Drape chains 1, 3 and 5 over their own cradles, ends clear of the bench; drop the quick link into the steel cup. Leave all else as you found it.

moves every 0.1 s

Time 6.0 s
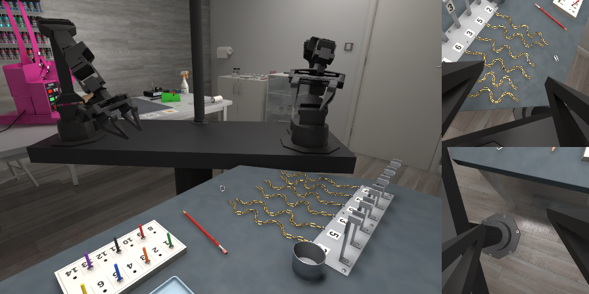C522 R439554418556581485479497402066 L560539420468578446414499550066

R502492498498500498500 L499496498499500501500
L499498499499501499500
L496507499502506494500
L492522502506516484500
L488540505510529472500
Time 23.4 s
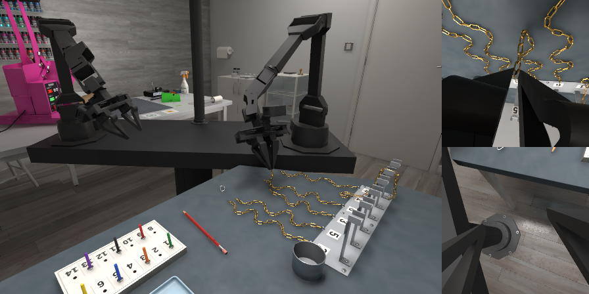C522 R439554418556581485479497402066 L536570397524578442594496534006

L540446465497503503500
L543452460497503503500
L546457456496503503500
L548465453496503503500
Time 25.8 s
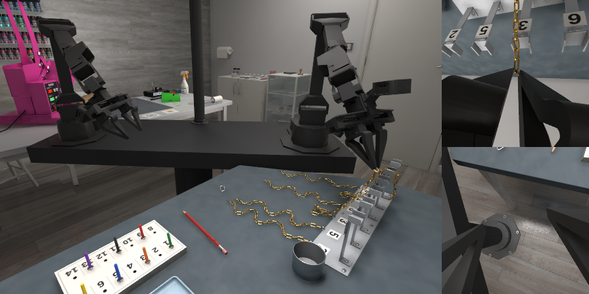C522 R439554418556581485479497402066 L580554361523578442595494529006

L528498469498492501500
L525504471499491501500
L523511475500490501500
L520517478501489502500
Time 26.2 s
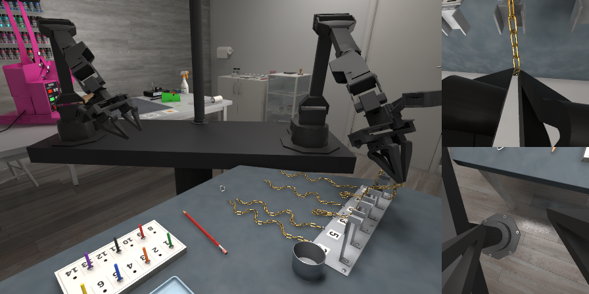C522 R439554418556581485479496402066 L588558354528579446592495539006

L518520480501489501500
L515519481501490501500
L512515484500491501500
L508507487
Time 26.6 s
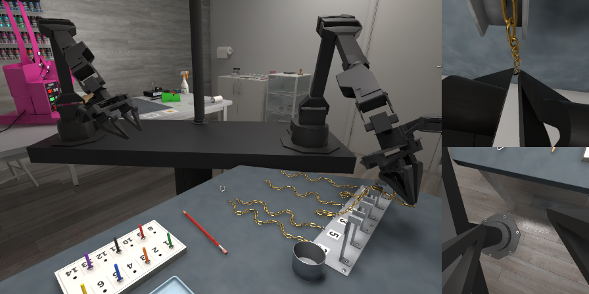C522 R439554418556581485479496402066 L592567349532582452587495549006

hold
hold
hold
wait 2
L501492495498500500515
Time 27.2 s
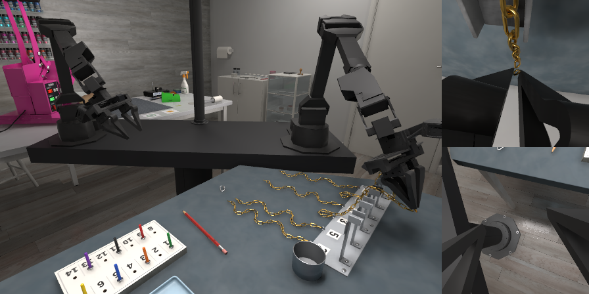C522 R439554418556581485479496402066 L593568349532582452587495550006

hold
hold
hold
hold
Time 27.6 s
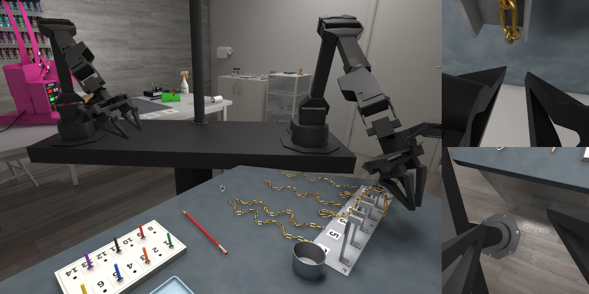C522 R439554418556581485479496402066 L593568349532582453587494550021

hold
L500477495496500500500
L497463497495501500500
L490447502494503500500
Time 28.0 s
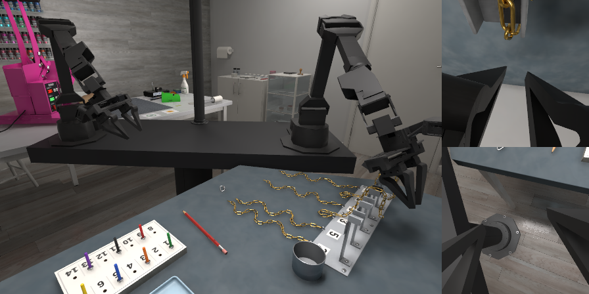C522 R439554418556581485479496402066 L593566349533582453587494549021

L480438507493504501500
L464448518494505501500
L451466528495505500500
L441483535496505500500
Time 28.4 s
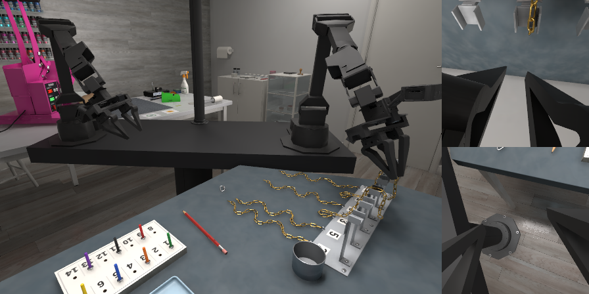C522 R439554418556581485479496402066 L582554355530580448589496546021

L437492536497506500500
L438497534497506499500
L440502533496506499500
L442511532497506499500
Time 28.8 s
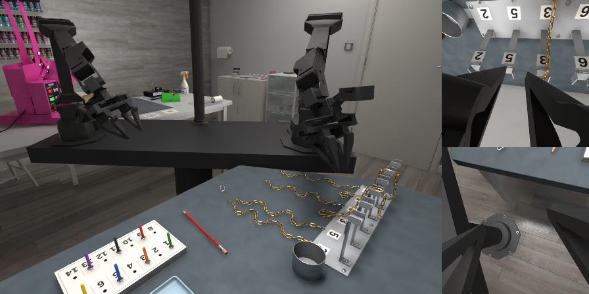C522 R439554418556581485479496402066 L561557367527579446591497541021

L444518532498506498500
L445522532498506498500
L444525533499506498500
L441523531498506499500
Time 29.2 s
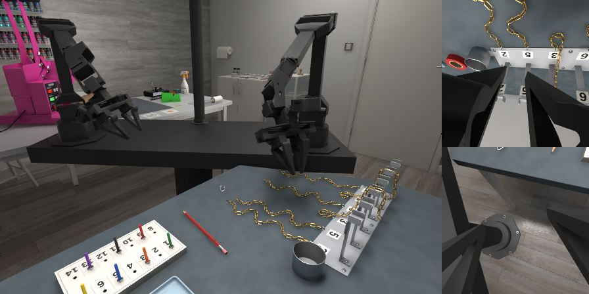C522 R439554418556581485479496402066 L542564377524578443593497536021

L440520528497506499500
L441522526496505500500
L443523524496505500500
L447525523496505500500
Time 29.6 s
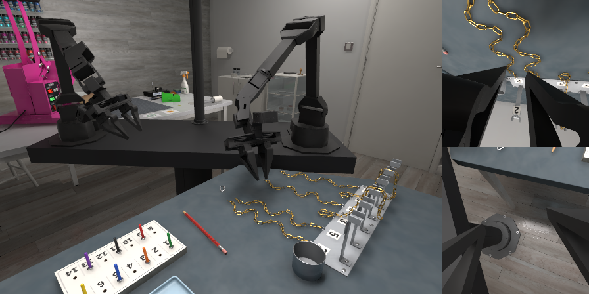C522 R439554418556581485479496402066 L524574387522577440595497531021

L453526521497506500500
L461523517
L469518511498504501500
L479509504
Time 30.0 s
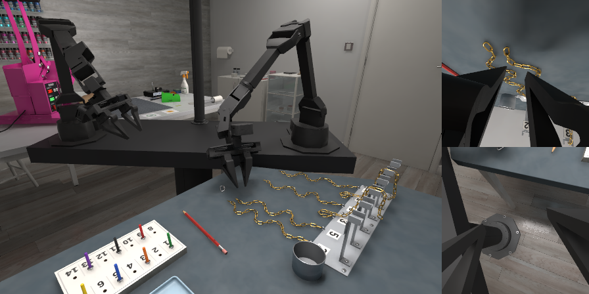C522 R439554418556581485479496402066 L513583393520576438596496527021

hold
L492496497498501502500
hold
hold
L494499492
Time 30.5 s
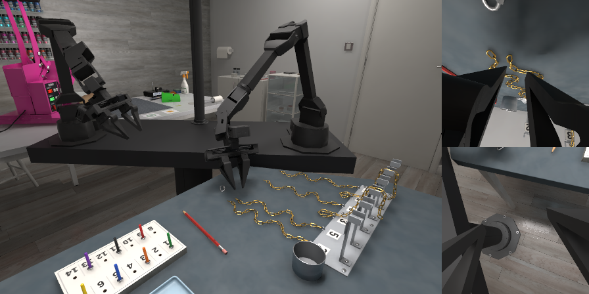C522 R439554418556581485479496402066 L512584393520576438596496526021

L494503487
L494506484
L494507485
L494507488
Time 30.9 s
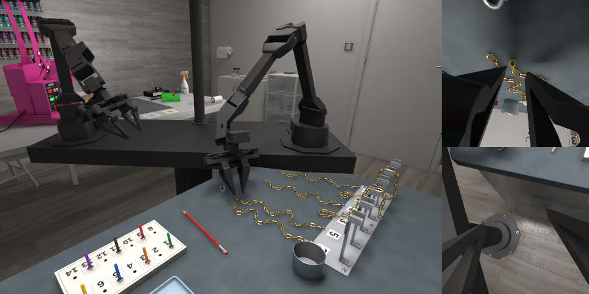C522 R439554418556581485479496402066 L512587391520576438596496526021

L492506491
hold
hold
L494496495
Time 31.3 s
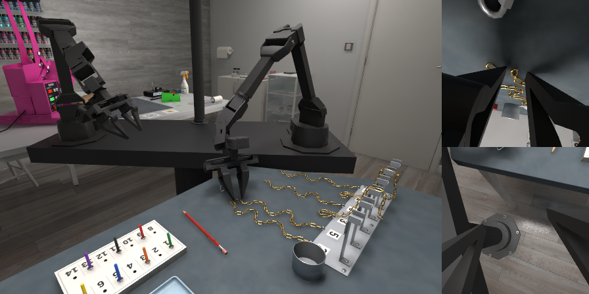C522 R439554418556581485479496402066 L512590389520576438597496526021

hold
hold
L495495496
L495494495498500502478
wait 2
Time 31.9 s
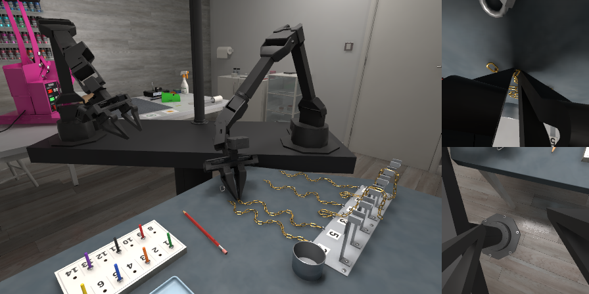C522 R439554418556581485479496402066 L512590389520576438596497526006

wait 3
L501484495
L507472493
L515455489499499502500
L522441485
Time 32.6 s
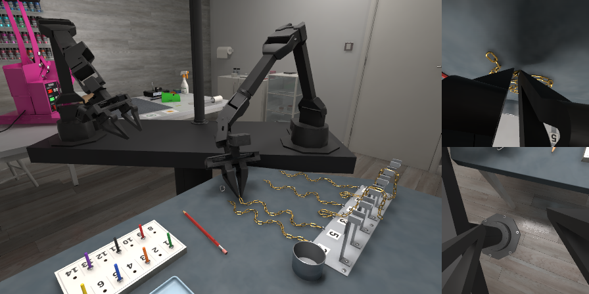C522 R439554418556581485479496402066 L513586388519576438597496525006

L529435481
L535435478498498502500
L540439474
L544445470
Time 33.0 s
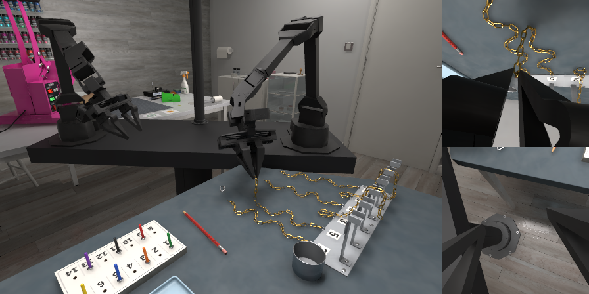C522 R439554418556581485479496402066 L523568382520576438597495525006

L549453467
L552459465498498502500
L555463461497498503500
L556467458
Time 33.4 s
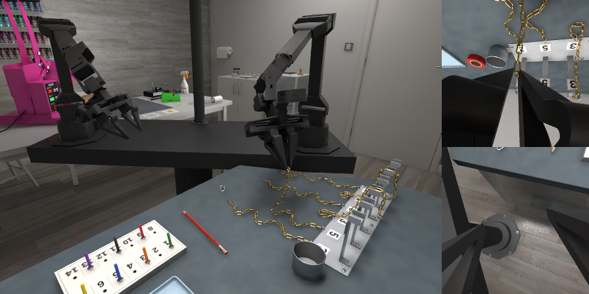C522 R439554418556581485479496402066 L540558371522576439596494526006

L556472457496498503500
L553476459496498503500
L544481466497499502500
L532484474
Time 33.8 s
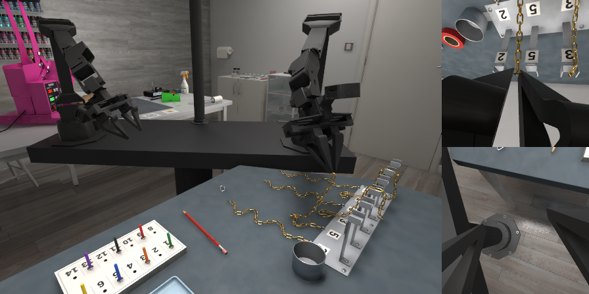C522 R439554418556581485479496402066 L559554360523577440596494528006

L517487483
L506490489
L500491493
L498491494498500501500
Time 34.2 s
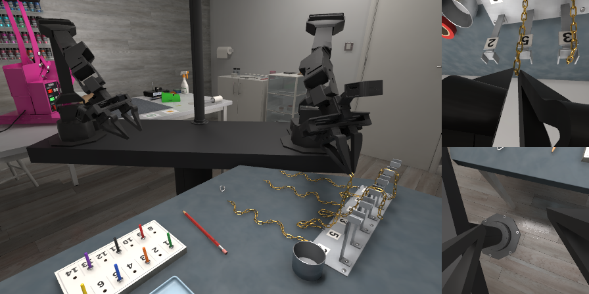C522 R439554418556581485479496402066 L564553357522576440596495528006

hold
hold
hold
hold
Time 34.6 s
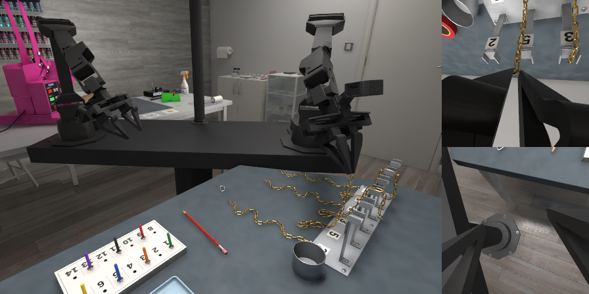C522 R439554418556581485479496402066 L563553356522577440596495528006

L499492496
hold
hold
hold
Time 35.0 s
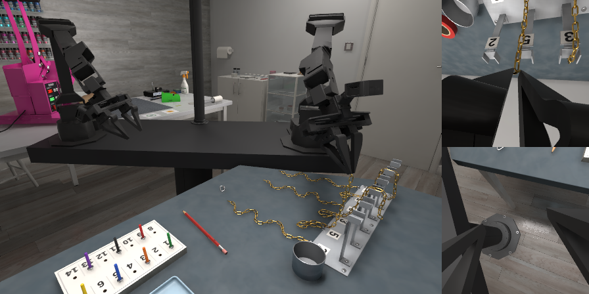C522 R439554418556581485479496402066 L563553356522577440596495528006

hold
L504493490498499500500
L510493484498498500500
L518493476498496500500
